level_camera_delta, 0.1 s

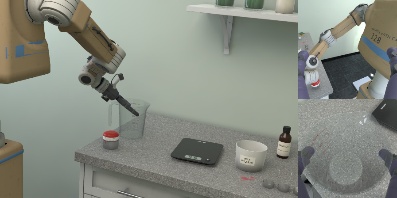R -34 536 1761, 75 62 23, 29 0 -96, 109, tips 0 -64 147, 0 62 148. L -440 131 1746, 58 7 -82, -80 -14 -58, 126, tips 0 75 146, 0 -74 147. Camera 1567, 2 27 96, 100 -7 0

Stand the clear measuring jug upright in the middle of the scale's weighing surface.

R503480499500500500485t500513502i500480502 L500500500500500500500
